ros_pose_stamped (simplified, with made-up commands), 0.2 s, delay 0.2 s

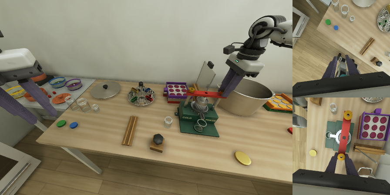R 532 -379 205, 0 0 -100, 99 -13 0, 29. L 333 301 277, 0 0 -100, 57 -82 0, 36. Base. Head 0 41. Camera 154 0 502, 75 0 -66, 0 -100 0
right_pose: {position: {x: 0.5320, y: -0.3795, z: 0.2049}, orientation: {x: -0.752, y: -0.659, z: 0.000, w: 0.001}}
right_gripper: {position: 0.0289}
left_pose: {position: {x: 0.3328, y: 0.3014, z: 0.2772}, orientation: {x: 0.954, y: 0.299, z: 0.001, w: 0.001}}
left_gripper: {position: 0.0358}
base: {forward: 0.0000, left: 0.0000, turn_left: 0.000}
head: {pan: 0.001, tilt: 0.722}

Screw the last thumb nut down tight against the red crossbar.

right_pose: {position: {x: 0.5320, y: -0.3796, z: 0.2051}, orientation: {x: -0.755, y: -0.655, z: 0.000, w: 0.001}}
right_gripper: {position: 0.0397}
left_pose: {position: {x: 0.3326, y: 0.3016, z: 0.2772}, orientation: {x: 0.954, y: 0.299, z: 0.001, w: 0.000}}
